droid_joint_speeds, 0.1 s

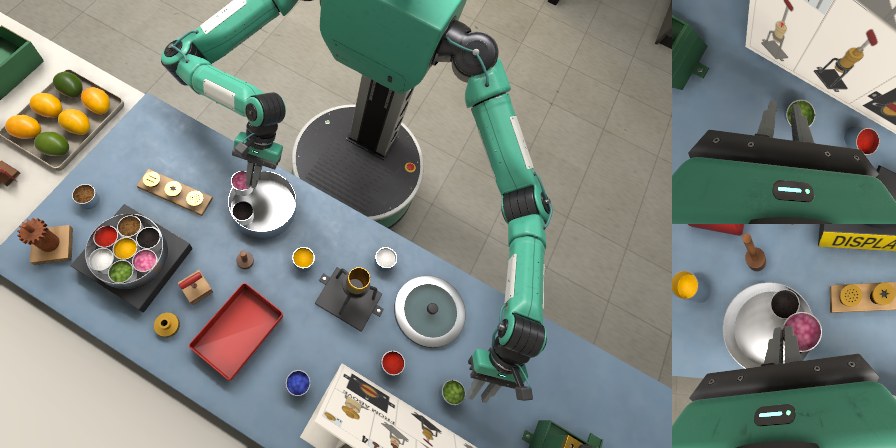R joints 65 29 -61 115 -132 102 55, 594 -82 112, 47 6 -88, 24 -97 6, 4. L joints 56 50 -23 60 -131 77 10, 758 647 93, 53 11 -84, 31 -95 7, 22. Torso joints 556. Base. Camera 1011 307 1194, -37 -12 -92, -50 86 9

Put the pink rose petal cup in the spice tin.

[-0.15, 0.02, -0.14, 0.02, -0.27, -0.11, 0.10, 1.00, -0.13, -0.03, -0.02, 0.07, -0.02, -0.10, 0.09, 0.80, 0.001, 0.000, 0.000, 0.00]
